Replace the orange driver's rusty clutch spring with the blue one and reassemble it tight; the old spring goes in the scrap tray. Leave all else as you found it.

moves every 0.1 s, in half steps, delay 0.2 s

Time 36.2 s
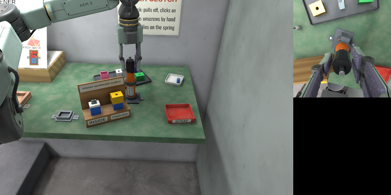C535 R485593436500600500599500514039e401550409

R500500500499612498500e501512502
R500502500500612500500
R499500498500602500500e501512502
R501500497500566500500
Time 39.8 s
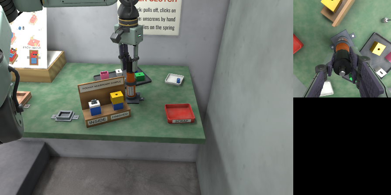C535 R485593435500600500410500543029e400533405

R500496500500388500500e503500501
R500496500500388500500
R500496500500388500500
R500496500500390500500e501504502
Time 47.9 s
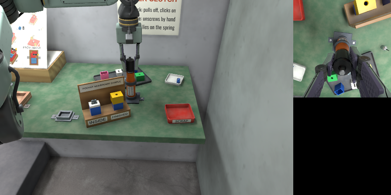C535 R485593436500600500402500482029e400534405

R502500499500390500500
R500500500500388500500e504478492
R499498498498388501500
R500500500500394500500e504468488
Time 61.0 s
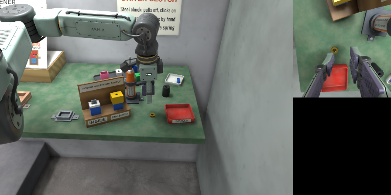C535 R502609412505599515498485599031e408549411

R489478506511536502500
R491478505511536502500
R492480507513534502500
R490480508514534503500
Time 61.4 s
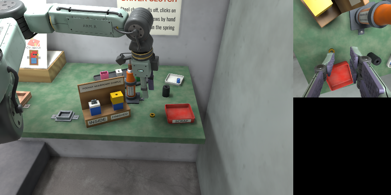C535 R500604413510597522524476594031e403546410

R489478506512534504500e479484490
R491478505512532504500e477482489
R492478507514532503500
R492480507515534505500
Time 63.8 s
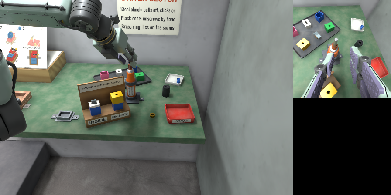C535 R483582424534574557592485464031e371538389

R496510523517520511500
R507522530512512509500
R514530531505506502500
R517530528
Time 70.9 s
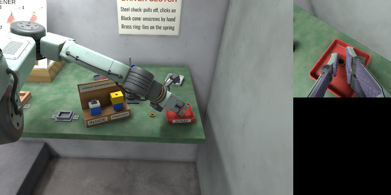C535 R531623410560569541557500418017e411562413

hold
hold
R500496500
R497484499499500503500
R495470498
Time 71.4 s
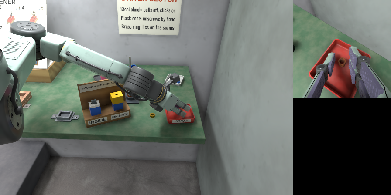C535 R531623410560569541557500418027e411562413

R493454498497496499500
R493448505495488498500
R497460514490478497500
R501476525488470496500
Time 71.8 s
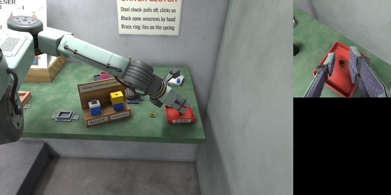C535 R530615410559570541559499419027e410556413

R503488531485466495500
R503494531485466495500
R504496528487466494500
R505496530487464494500
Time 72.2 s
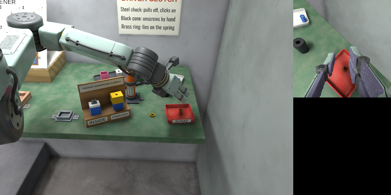C535 R530610414552572546573491432027e413556413

R503498531485464493500
R503496531485464493500
R503496531485466495500
R502496529485466495500
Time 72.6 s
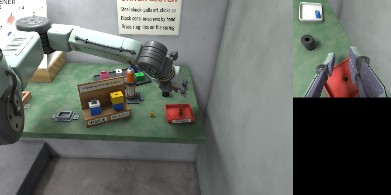C535 R531610422542576551589479458027e419560414

R502496529485466495500
R504496528485466495500
R504496528487466494500
R502496529487464494500
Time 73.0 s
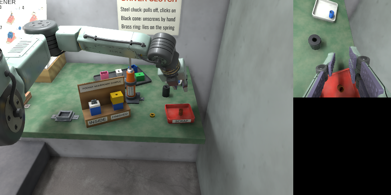C535 R532609428531580551595472485027e424562415

R503496531485464495500
R503498531485466495500e528498500
R505496530485466495500
R502494529485464495500
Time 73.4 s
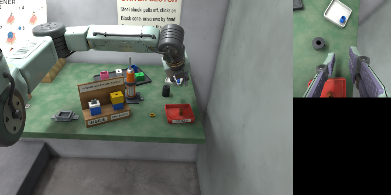C535 R532608435521584549594468514027e430563415

R504496528485464495500
R504496528487466494500
R504496528487466494500
R502496529485466495500
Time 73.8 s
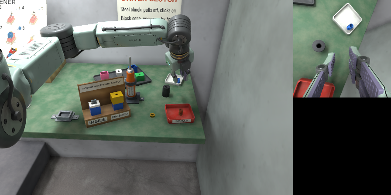C535 R533607441513589544585468542027e436564414

R504498528485464495500
R504498528487466494500
R504496528487466494500
R502494529485466495500e526492495
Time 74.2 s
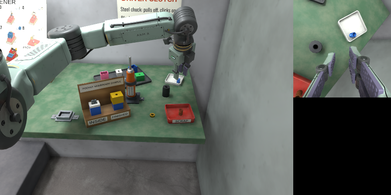C535 R534606446506593537572470563027e441564414

R504496528485464493500e528490494
R505496530486464492500
R504496528487466494500
R504496528485466495500
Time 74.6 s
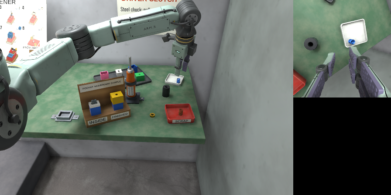C535 R535605453502597526548476584027e449563412

R504496528485464495500
R504498528487466494500
R504500528487466494500
R504506528487466494500
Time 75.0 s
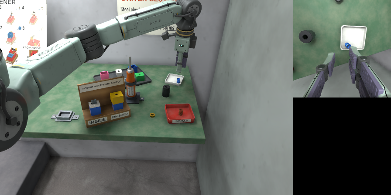C535 R535605459500599516526484595027e455562411

R505514526487470494500
R504522522490474495500
R503528514495484498500
R500526506500494500500
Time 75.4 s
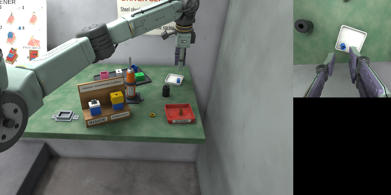C535 R536606465502600506502494600027e464561408

R501514502500498500500
hold
hold
R500500500
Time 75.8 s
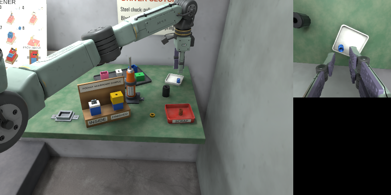C535 R536611467503600503494497600027e467562406

R500506500
R500516500
R499526498
R499540498
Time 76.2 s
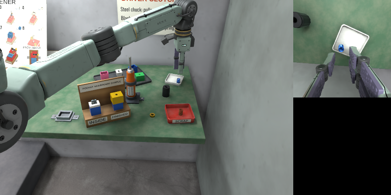C535 R537612467503600503494497600027e467563406

R499546498
R500540500
R500526500
R500516500
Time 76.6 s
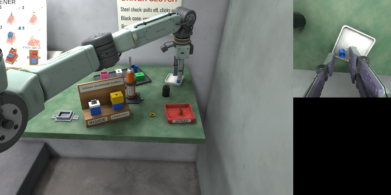C535 R537621466503600503494497600027e466568407

R500510500
hold
hold
hold
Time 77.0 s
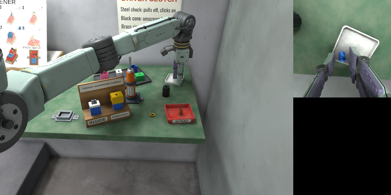C535 R536623466503600503494497600027e466570406

R500500500500500500482
hold
hold
hold
hold
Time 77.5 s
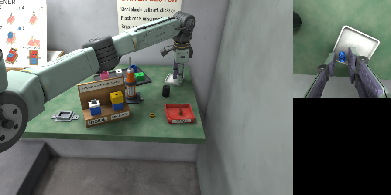C535 R536623466503600503494497600017e466570406

hold
R500494500500500500496
R500484500500500500504e496486501
R495466498500498500500
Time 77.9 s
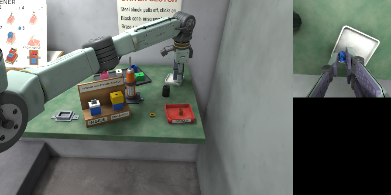C535 R536623466503600503494497600013e466569406

R485442493500496500500
R469428484500492500500
R446426469498486501500
R429434458496484501500
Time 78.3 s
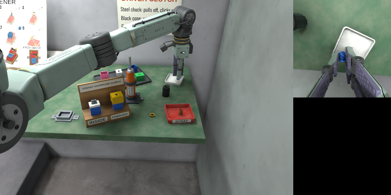C535 R535614465503600504492496600013e459565409

R426438455496482501500e408484521
R426440455496482501500e410458516
R424440455494482502500e407438508
R424440455494480502500e408426500
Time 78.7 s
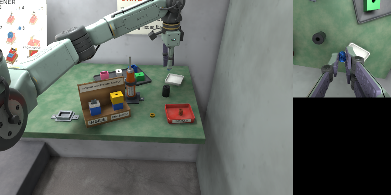C535 R522601458502600504481496598012e443564414

R426438455494480502500e411414490
R423440454494480502500e414418480
R423438454496480501500e420436478
R427444457496482501500e429462479
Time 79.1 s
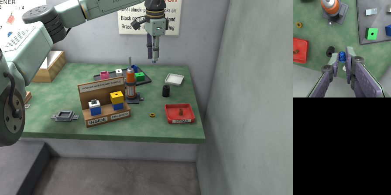C535 R503586447501600503466498594012e418544412

R435452462496484501500e439472480
R448468470496486501500e449466478
R467490480e463470481
R484506491498496501500e481482488
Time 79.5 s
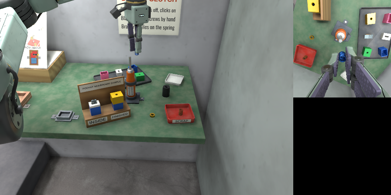C535 R488575438500600501454499589012e404536407

R495508498
hold
hold
R500506500
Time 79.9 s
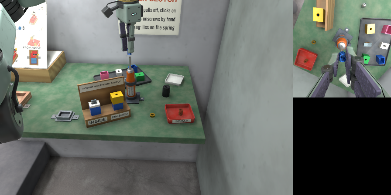C535 R485576436500600500451500587012e402534406

R500514500
R500522500
R500528500
R500540500
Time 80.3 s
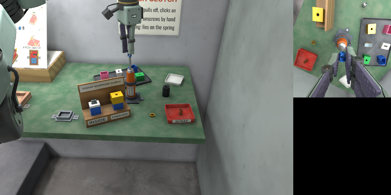C535 R485578436500600500451500587012e402535406

R500548500
R500542500e492516503
R500532500e496510501
R500520500e496506501
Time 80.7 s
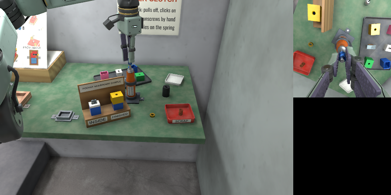C535 R485587436500600500451500587012e401540407

R500512500
hold
R500502500
hold
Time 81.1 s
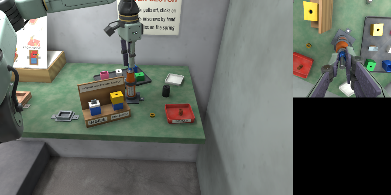C535 R485590436500600500451500587012e400541408

hold
R500502500500500500521
hold
hold
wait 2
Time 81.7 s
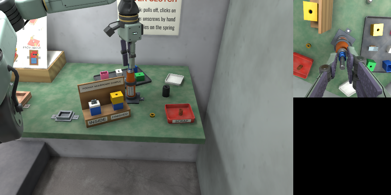C535 R485590436500600500451499587022e400541408

hold
R500494500
R500484500
R500466500
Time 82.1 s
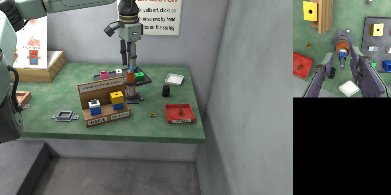C535 R485590436500600500451500587034e400541407

R500446500
R509442488500498500500e511468494
R524454468500496500500e520468497
R542474446500494500500e528476500
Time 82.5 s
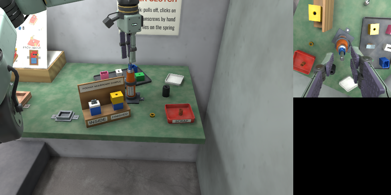C535 R486580435500600500451500587034e401536407

R554490433500490500500e536482504
R557512428498488501500e536490506
R552538434498488501500e533502509
R543562444499488498500e528516511
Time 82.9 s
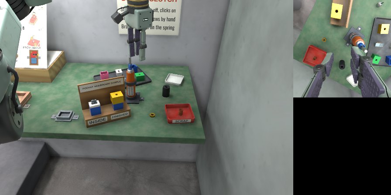C535 R496578421500600501445499583034e408532407

R532580459499488498500e520528514
R523590470499488498500e516534513
R518594479500490500500e514538514
R513592483500492500500e511540513
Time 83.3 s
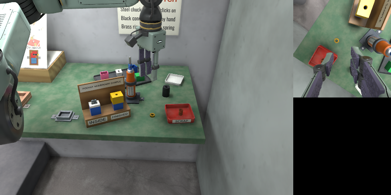C535 R504594412500600500437500578034e414537410

R507582489499494498500e506538511
R504566494499496498500e503530508
R501544497
R500524500
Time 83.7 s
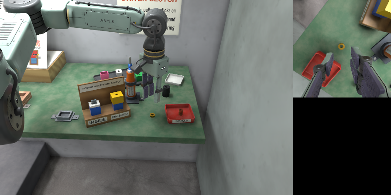C535 R506612409500600500434500575034e416545412

hold
hold
hold
R500500500
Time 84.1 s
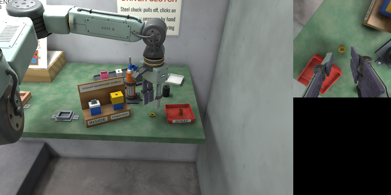C535 R506615409500600500434500575034e416546412

R500502500
R500510500
R500522500
R500538500
R500546500
R500542500
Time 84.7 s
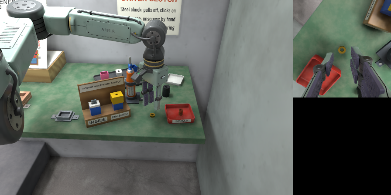C535 R506618409500600500434500575034e416549413

R500530500e505510502
R500518500e504502501
R500512500
hold
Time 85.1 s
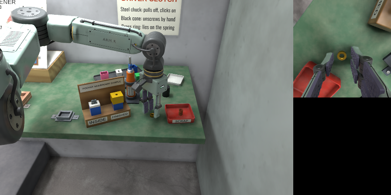C535 R506625409500600500434500575034e416552413

R500502500
hold
hold
R500500500500500500479
hold
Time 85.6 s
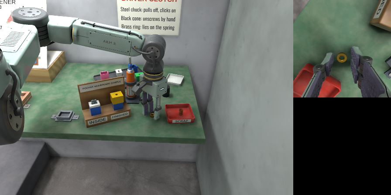C535 R506627409500600500434500575034e416553413

hold
hold
hold
hold
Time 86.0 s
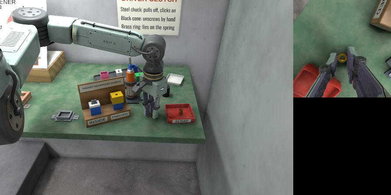C535 R506627409500600500434500575018e416553413

hold
hold
R500494500
R500482500
R498460501500496500500
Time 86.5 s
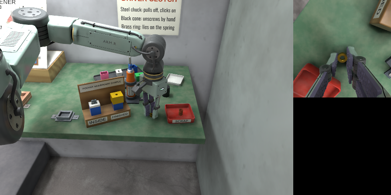C535 R506627409500600500434500575017e416552413

R492438503500492500500
R481424507500482500500e479456490
R472424510498472501500e472452487
R467428514499466503500
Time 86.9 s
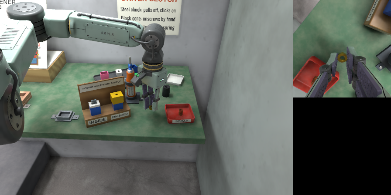C535 R504615410501600500429500570017e414546412

R464430518501464502500
R465436519500464500500
R467438521500464500500
R470440524498464501500e476462481
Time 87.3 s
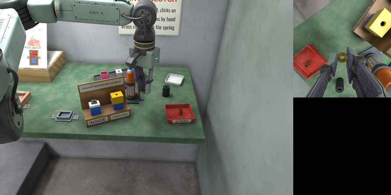C535 R498601413500600501415500552017e408540409

R471442526498464501500
R471444530500464500500
R475446537500464500500
R478452544501464502500e495500498
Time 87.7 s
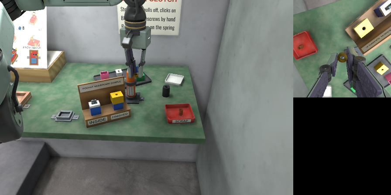C535 R491588418500600500404500527017e402532405

R483458551501464502500e501506504
R486470554500466500500
R491480552500470500500
R495496540501480502500
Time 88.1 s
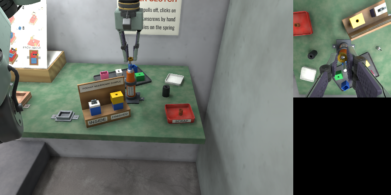C535 R486578428500600500400500500017e400531404

R498510524503488501500
R498514511502494499500
hold
hold
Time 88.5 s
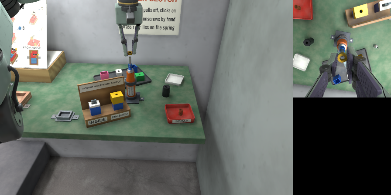C535 R485578436500600500401500486017e401531404

hold
R502506499
R502514499
R502522499
R500526500
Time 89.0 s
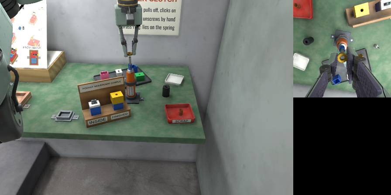C535 R485579436500600500401500486017e401531405

R500530500e496508501
R500530500
R500522500
R500514500
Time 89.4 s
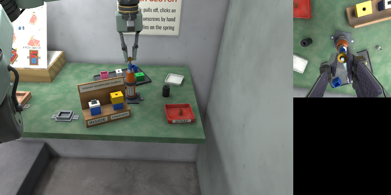C535 R485585436500600500401500486017e401534405

hold
hold
R500502500500500500519
hold
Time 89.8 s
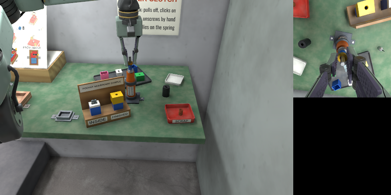C535 R486587436500600500401500486017e400535406

hold
hold
hold
hold
